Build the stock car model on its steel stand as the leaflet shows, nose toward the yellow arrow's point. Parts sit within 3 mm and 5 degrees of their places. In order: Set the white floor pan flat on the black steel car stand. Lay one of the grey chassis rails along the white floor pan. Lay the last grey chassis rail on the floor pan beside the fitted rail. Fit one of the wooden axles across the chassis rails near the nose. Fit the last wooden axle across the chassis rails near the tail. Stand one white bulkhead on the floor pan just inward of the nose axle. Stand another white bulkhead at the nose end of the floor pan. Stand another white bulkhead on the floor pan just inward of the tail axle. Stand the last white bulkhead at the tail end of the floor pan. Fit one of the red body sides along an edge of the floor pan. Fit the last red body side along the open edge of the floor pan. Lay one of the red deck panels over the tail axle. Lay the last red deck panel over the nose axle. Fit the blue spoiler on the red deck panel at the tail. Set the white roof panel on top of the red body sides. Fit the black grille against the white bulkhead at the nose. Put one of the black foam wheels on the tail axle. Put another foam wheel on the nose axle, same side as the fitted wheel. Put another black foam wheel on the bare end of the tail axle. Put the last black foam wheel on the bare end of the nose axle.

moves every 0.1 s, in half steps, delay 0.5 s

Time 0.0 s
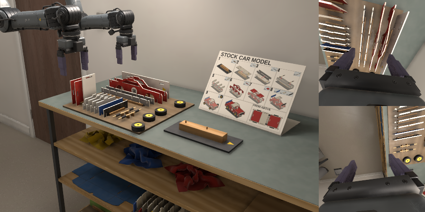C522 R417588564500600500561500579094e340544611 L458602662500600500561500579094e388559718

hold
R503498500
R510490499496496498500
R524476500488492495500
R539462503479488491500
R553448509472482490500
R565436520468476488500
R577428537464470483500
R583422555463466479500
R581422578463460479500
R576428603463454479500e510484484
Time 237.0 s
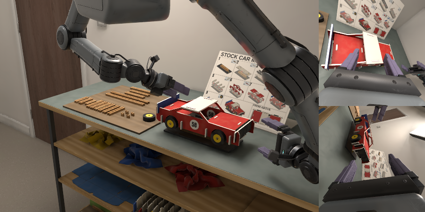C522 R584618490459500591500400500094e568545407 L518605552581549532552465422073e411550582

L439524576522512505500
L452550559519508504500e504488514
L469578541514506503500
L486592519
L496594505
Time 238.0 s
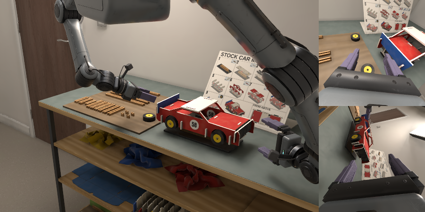C522 R584618490459500591500400500094e568545407 L492627588584542534537500407073e408538595

L500500500
hold
hold
hold
L500510500
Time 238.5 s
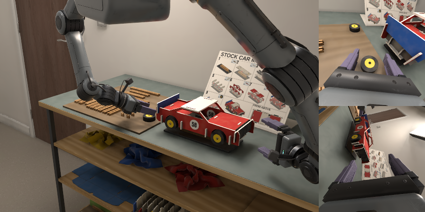C522 R584618490459500591500400500094e568545407 L492637587584542534538500407073e410543591

L499522498
L499526498
L498522501
L500512500
hold
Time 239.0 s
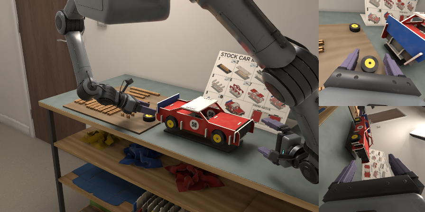C522 R584618490459500591500400500094e568545407 L492638587584543534538500407073e410544590

hold
L500500500501500502478
hold
hold
hold
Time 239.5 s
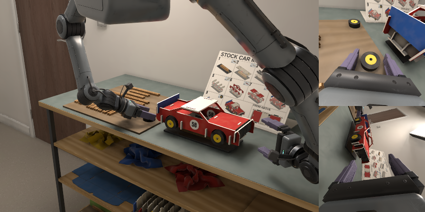C522 R584618490459500591500400500094e568545407 L492642587584542534538500407073e411547587

hold
hold
hold
hold
L500500500499500498492
hold
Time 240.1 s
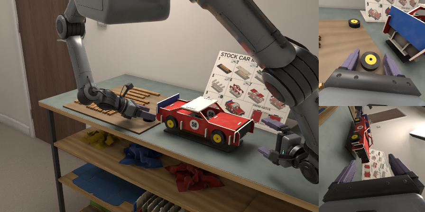C522 R584618490459500591500400500094e568545407 L492642587584543534538500407057e411547587

hold
L500474500
L500444500
L505426504496500505500
L514422503488502507500
L525438506480502510500
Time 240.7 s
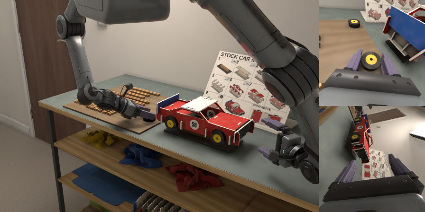C522 R584618490459500591500400500094e568545407 L492642587584542534538500407056e411547587

L532462506472502515500
L536472505470504519500
L535472506470504519500
L534472505468504518500
L535472504470504519500
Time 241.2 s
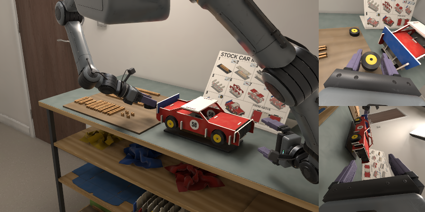C522 R584618490459500591500400500094e568545407 L494625588581550530538494408056e408531601

L535470504470504519500
L534470505468504520500
L531472504468504520500
L533470503468504520500
L533470503468504520500
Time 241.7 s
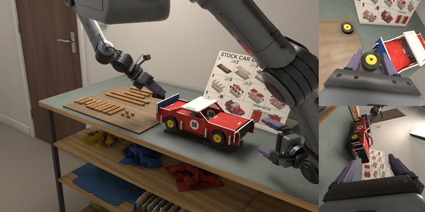C522 R584618490459500591500400500094e568545407 L504617589571570510538474411056e413513614

L534470505468504520500
L533468503470504519500
L533468503470504519500
L531468504468504520500
L531468504468504520500
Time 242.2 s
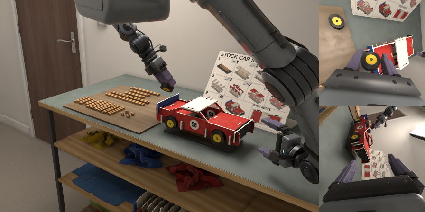C522 R584618490459500591500400500094e568545407 L514608590556581485542457420056e418504619

L533466503470504519500
L533466503470504519500
L533470503470504519500
L533482503470504519500
L530518502473504517500e584532499
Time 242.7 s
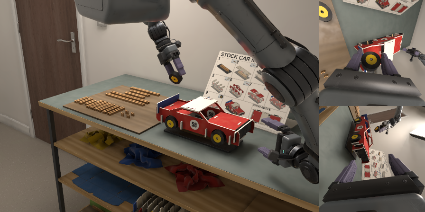C522 R584618490459500591500400500094e568545407 L523599591539582459549443434056e427511620

L524556501478502514500e586526498
L513584501488502510500
L504600502
L500602500
L498596501
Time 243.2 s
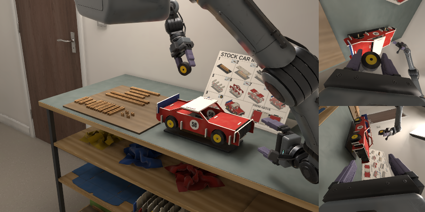C522 R584618490459500591500400500094e568545407 L532595592523572435558436449056e447522621

L499576503
L499552503
L498526501
hold
L500500500
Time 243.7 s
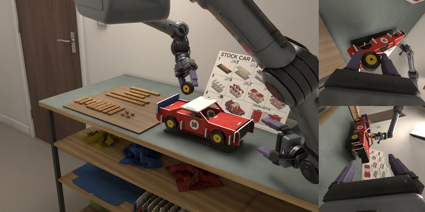C522 R584618490459500591500400500094e568545407 L534620592519569431560436453056e463532615

hold
hold
hold
hold
hold
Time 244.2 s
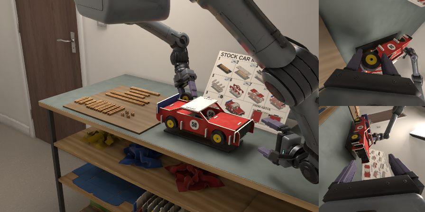C522 R584618490459500591500400500094e568545407 L534627592520570431560436452056e466534613

hold
L507512493497498499500
L516526485
L523536481
L527538483
L524534482
L519528485
L511518491
L502508492
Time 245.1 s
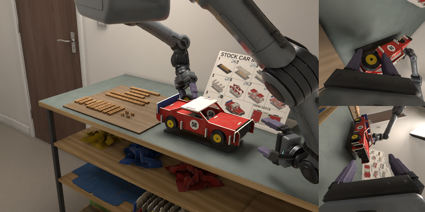C522 R584618490459500591500400500094e568545407 L536631590520569430561435454056e472537610

L496504493
L495502492
L495500492
L492500491
L490500488
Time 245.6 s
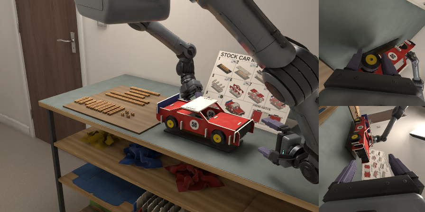C522 R584618490459500591500400500094e568545407 L541638586520569431560435454056e479540605

L489500486
L489500486
L490498488
L493498488
L494500490
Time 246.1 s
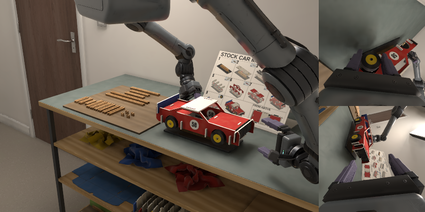C522 R584618490459500591500400500094e568545407 L539639583520569431561435454056e475541606

hold
L500500500
hold
L501500502
L501500502
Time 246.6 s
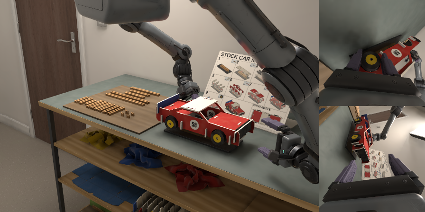C522 R584618490459500591500400500094e568545407 L536638580520569431561435453056e469542607

hold
hold
hold
L500500500500500500511
hold
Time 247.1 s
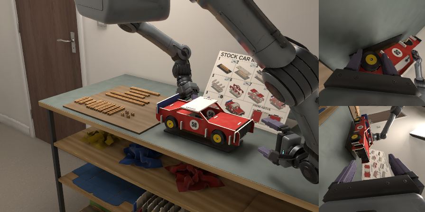C522 R584618490459500591500400500094e568545407 L536639580520569431561435454056e470542607

hold
hold
hold
hold
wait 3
L502486522
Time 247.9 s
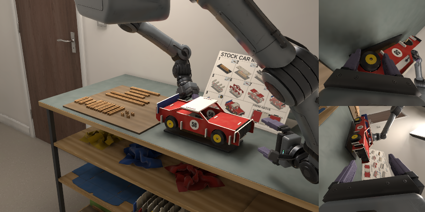C522 R584618490459500591500400500094e568545407 L536639579520569431561435454067e470542607

L503474546503500498506
L499478550512500490500
L491492541522502482500
L487498536527502478500
L494498535528500477500
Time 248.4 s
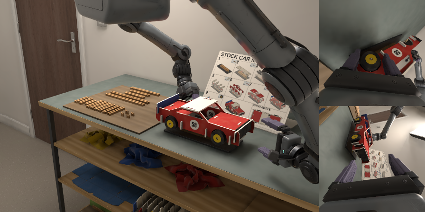C522 R584618489459500591500400500094e568545407 L537637581520569430561435454067e470541607

L494500535528500477500
L493502533528502477500
L494502535528502477500
L494500535527500476500
L494500535527500476500
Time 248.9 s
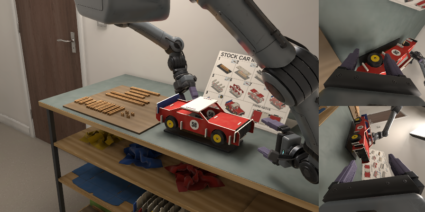C522 R584618490459500591500400500094e568545407 L535634593532577445550437440073e456536613

L493498533528502477500
L494498535530502476500
L492498536529500475500
L491498534527500476500
L493496533528502477500
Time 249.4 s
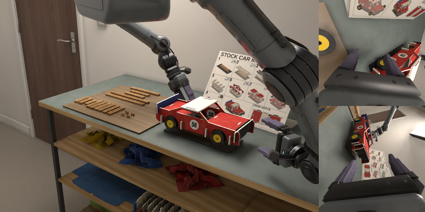C522 R584618490459500591500400500094e568545407 L533635603549580466535446424073e441532614

L494496535528502477500
L493498533528502477500
L493498533530500476500
L493496533529500475500
L491494531527502476500
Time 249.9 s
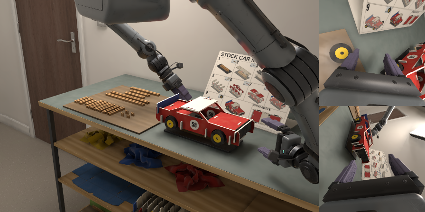C522 R584618490459500591500400500094e568545407 L532634613567573486523462410073e431530614

L493494533528502477500
L494496532528500477500
L494500528524500478500
L495518518516500485500
L498534508508500495500
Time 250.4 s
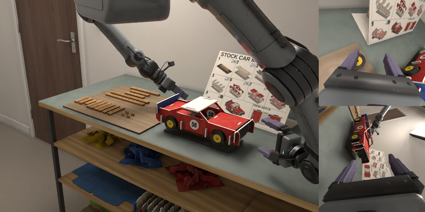C522 R584618490459500591500400500094e568545407 L530633622582557503515483403073e427532610

L500528500
hold
L498500501500500500500
hold
hold
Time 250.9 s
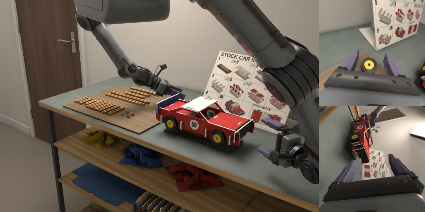C522 R584618490459500591500400500094e568545407 L528636628590543511513500401073e428541604

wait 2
L500512500
L500522500
L500524500
L498520501
L498512501
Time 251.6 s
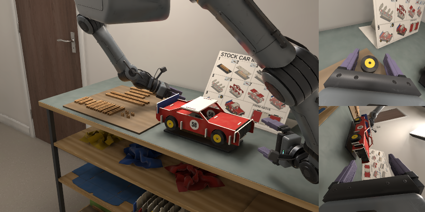C522 R584618490459500591500400500094e568545407 L528637628590542511513500401073e429542603

hold
hold
L502500499500500500478
hold
L500500500
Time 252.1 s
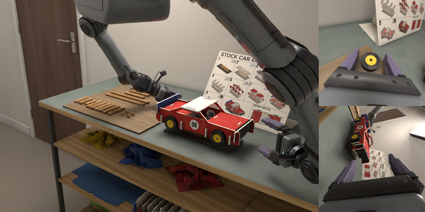C522 R584618490459500591500400500094e568545407 L528642628590542511513500401073e432546601

hold
hold
hold
hold
L500500500500500500492
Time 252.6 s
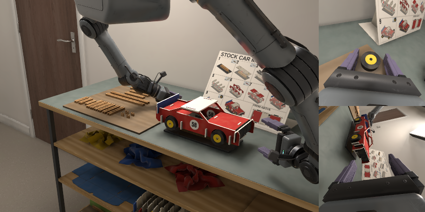C522 R584618490459500591500400500094e568545407 L528643628590542511513500401065e432546601

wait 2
L504478495497500502500
L513458487494498506500
L523466473485498514500
L535484454477498519500
L540490447473498522500
L538492448473498524500
L538492448474498526500
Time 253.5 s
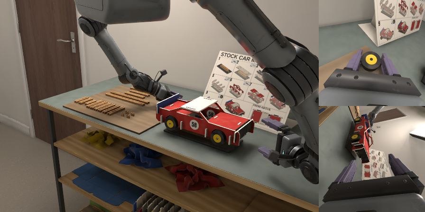C522 R584618490459500591500400500094e568545407 L529638627589545511514498401056e429542604

L540490447473498524500
L540490447473496524500
L540488447473496524500
L540488447473498524500
L537490446473498524500
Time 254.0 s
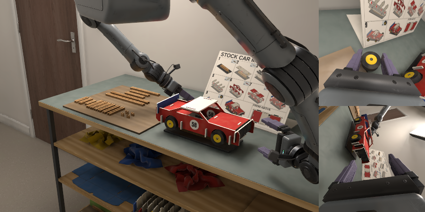C522 R584618490459500591500400500094e568545407 L539635613577564500519478404056e432536610

L539490445473498524500
L539488445473498524500
L538486448473496524500
L539486445473496524500
L539488445473498524500
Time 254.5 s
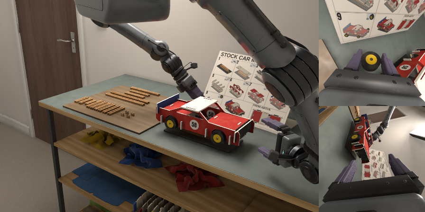C522 R584618490459500591500400500094e568545407 L550632598560578484529460413056e443538611

L539486445473498524500
L537484446473498524500
L537486446473498524500
L539486445474498523500
L540484447474496523500
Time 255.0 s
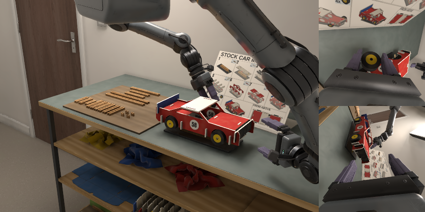C522 R584618490459500591500400500094e568545407 L560628582542584464543447427056e463541608

L538484448474496523500
L534490453477498519500
L521510470485500514500
L510528486493500507500
L502522496
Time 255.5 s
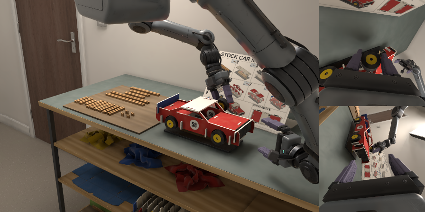C522 R584618490459500591500400500094e568545407 L571624567524579444558442443056e486541600

hold
L499502503
hold
hold
hold
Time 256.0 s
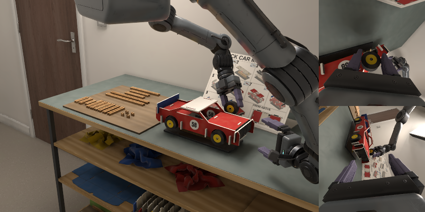C522 R584618490459500591500400500094e568545407 L576626559515574434565442450056e503538589

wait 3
L508514495
L515530486498498501500
L518536479e570482427
L523534488503498501500e558482435
L525530494e528494459
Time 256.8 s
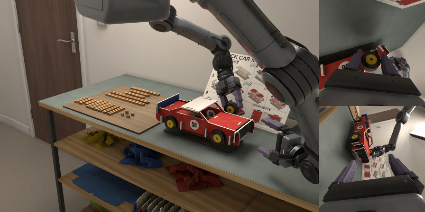C522 R584618490459500591500400500094e568545407 L576626560516574435565442450056e503538589

L516530492502502499500e514506465
L512526490
L507518489
L500510493e494504506
L496504493e491500520
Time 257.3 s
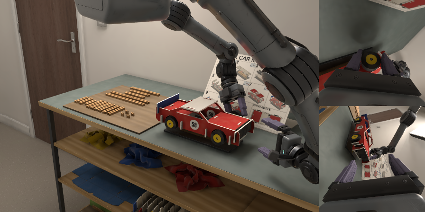C522 R584618490459500591500400500094e568545407 L581635556516574435566443451056e516535574

L494502494e491500523
L492500491498500501500e489500521
L490500488e487502520
L490500488e485504521
L489500486e482506523
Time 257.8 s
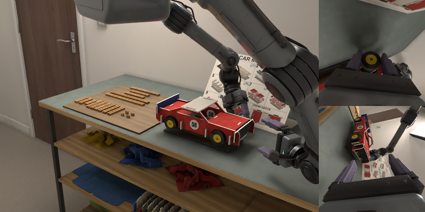C522 R584618490459500591500400500094e568545407 L582639553516574435565442450056e516536572

L489500486e480504524
L489500486e479506523
L491498489e482506516
L494498494e488504510
Le495500503
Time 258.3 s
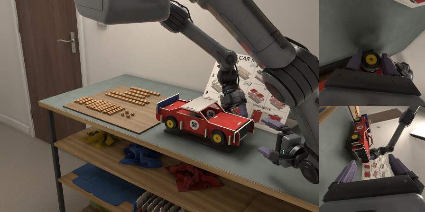C522 R584618490459500591500400500094e568546406 L580639550516574434565442451056e512537578

hold
hold
hold
hold
hold
